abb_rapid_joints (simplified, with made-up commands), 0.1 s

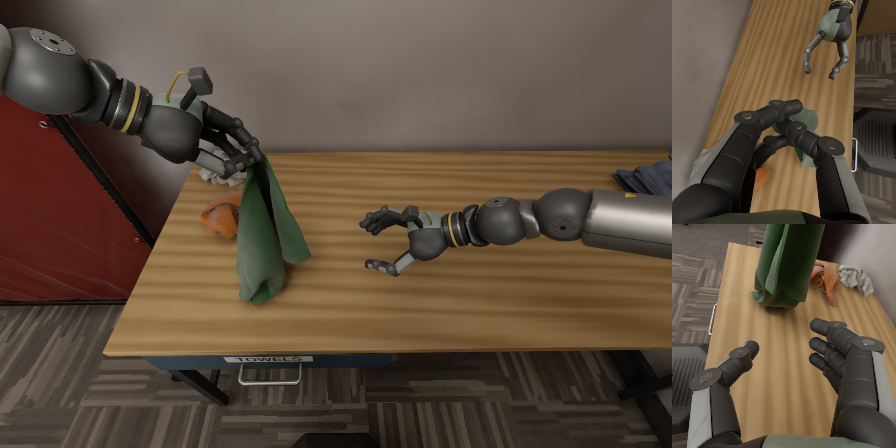R joints 95 62 -116 121 -16 10 142, 496 -73 965, 21 81 -55, 95 -5 29, 58, tips 0 -39 145, 23 38 147, 0 37 147, -23 38 146. L joints 113 68 -91 123 -52 20 162, 518 138 1161, 32 -66 -68, -94 -14 -32, 0, tips 0 0 142, 23 10 142, 0 -17 149, -23 4 142. Torso joints 721. Base. Head 0 49. Camera 133 0 1445, 66 0 -75, 0 -100 0
T_ROB_R: MoveAbsJ [95.2,62.4,-116.4,121.3,-16.1,10.1,141.5], v10, fine, tool0;
T_ROB_R: g_MoveTo 58.4;
T_ROB_R: Set_thumb [0.0,-38.8,145.0];
T_ROB_R: Set_index [23.0,37.7,146.7];
T_ROB_R: Set_middle [0.0,37.3,146.5];
T_ROB_R: Set_ring [-23.0,37.8,146.3];
T_ROB_L: MoveAbsJ [112.9,67.6,-90.7,123.2,-52.5,19.6,161.7], v10, fine, tool0;
T_ROB_L: g_MoveTo 0.0;
T_ROB_L: Set_thumb [0.0,0.4,141.6];
T_ROB_L: Set_index [23.0,10.1,141.6];
T_ROB_L: Set_middle [0.0,-16.8,148.7];
T_ROB_L: Set_ring [-23.0,4.3,142.1];
Set_torso [721.4];
Set_base [0.0,0.0,0.0];
Set_head [0.1,48.7];

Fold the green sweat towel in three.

T_ROB_R: MoveAbsJ [92.8,61.2,-116.0,121.0,-12.6,8.6,144.6], v100, fine, tool0;
T_ROB_R: g_MoveTo 59.0;
T_ROB_R: Set_thumb [0.0,-38.9,145.1];
T_ROB_R: Set_index [23.0,37.4,146.2];
T_ROB_R: Set_middle [0.0,37.1,146.7];
T_ROB_R: Set_ring [-23.0,38.3,146.5];
T_ROB_L: MoveAbsJ [112.8,67.6,-90.7,123.3,-52.4,19.6,161.7], v10, fine, tool0;
T_ROB_L: Set_thumb [0.0,-11.9,133.6];
T_ROB_L: Set_index [23.0,10.5,141.2];
T_ROB_L: Set_middle [0.0,1.8,141.4];
T_ROB_L: Set_ring [-23.0,4.7,141.7];
Set_base [0.0,-0.1,0.0];
Set_head [0.1,48.8];
